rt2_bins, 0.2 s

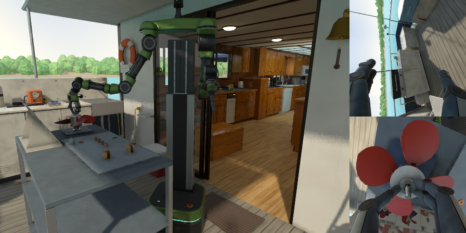R 278 -773 161, -2 3 -100, 21 98 2, 23, tips 0 -22 145, 12 19 146, -12 17 146. L 495 312 332, 91 20 -37, -36 -8 -93, 126, tips 0 75 145, 12 -74 147, -12 -74 147. Base. Camera 1697 360 456, -96 -22 -20, -23 97 0

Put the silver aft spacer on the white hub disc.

0 129 128 126 128 128 128 239 128 128 128 128 128 128 128 128 128 128 128 128 128 128 128 0 128 128 128 128 128 128 128 128 128 128 128 128
